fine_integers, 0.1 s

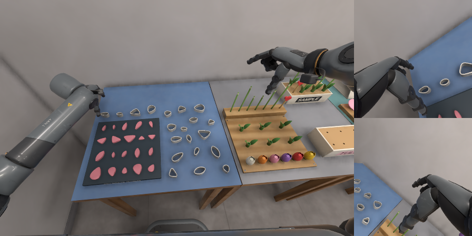R 545 -291 296, 31 22 -92, 88 28 37, 71, tips 17 -13 122, 29 105 124, 6 44 75, -13 40 67. L 629 340 88, 1 0 -100, -98 -18 -1, 71, tips 17 13 122, 29 -105 124, 6 -44 75, -13 -41 67. Base. Head -2 52. Camera 125 -2 616, 61 -2 -79, -3 -100 0
54493,-29105,29585,17166,24093,5568,7091,1681,-1293,12186,2896,10494,12351,560,4404,7522,-1310,4020,6694,62897,33953,8782,-24060,20115,-86,7092,1689,1296,12185,2896,-10496,12350,560,-4397,7519,-1314,-4070,6697,0,0,0,-298,9093

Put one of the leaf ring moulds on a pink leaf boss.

57503,-24776,29273,16220,23495,7485,7081,1682,-1267,12195,2906,10495,12350,560,4403,7511,-1299,4021,6684,62908,33969,8824,-24060,20115,-89,7079,1685,1263,12196,2906,-10498,12349,560,-4396,7509,-1304,-4071,6688,0,0,0,-327,9081
